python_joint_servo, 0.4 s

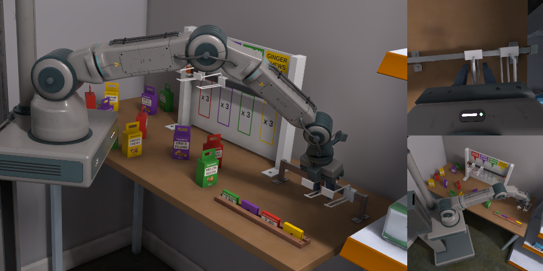R joints 3 69 6 59 17 38 -60, 784 61 46, 26 27 -93, 72 -69 0, 33. Torso joints 564. Base. Camera 458 -1290 707, -2 93 -36, 100 5 8
arm.servo_j([0.047, 1.199, 0.101, 1.036, 0.299, 0.668, -1.043])
arm.gripper.move(0.033)
torso.move(0.564)
base.move(0.000, 0.000, 0.000)

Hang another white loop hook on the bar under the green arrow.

arm.servo_j([0.045, 1.197, 0.099, 1.039, 0.300, 0.665, -1.036])
arm.gripper.move(0.000)
